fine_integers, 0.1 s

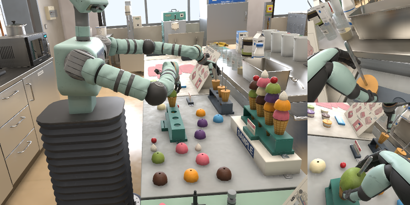R 435 117 943, -26 25 -93, 71 70 -1, 46, tips 13 8 105, 18 66 105, 3 66 105. L 734 350 963, 32 -32 -89, -71 -70 0, 68, tips 13 1 105, 18 -79 105, 3 -79 105. Base. Camera 317 -1215 1398, 1 94 -35, 100 -3 -6
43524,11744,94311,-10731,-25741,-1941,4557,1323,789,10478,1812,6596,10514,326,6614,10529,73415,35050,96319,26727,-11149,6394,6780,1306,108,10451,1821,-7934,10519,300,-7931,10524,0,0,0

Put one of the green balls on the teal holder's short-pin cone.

43542,11695,94346,-10744,-25753,-1956,3059,1388,2296,10361,1773,5766,10415,347,5990,10417,73416,35055,96348,26728,-11151,6398,6775,1318,51,10439,1815,-7887,10515,307,-7865,10523,8,9,-1
